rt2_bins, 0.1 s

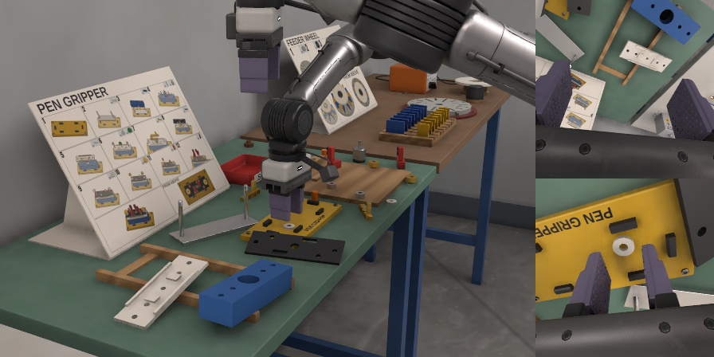R 554 -74 48, 0 0 -100, 39 92 0, 34. L 565 120 332, 0 0 -100, 0 100 0, 94. Base. Camera 379 1118 518, 16 -93 -32, -99 -17 0

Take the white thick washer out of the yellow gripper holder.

0 128 128 124 128 128 128 164 128 128 128 128 128 128 0 128 128 128
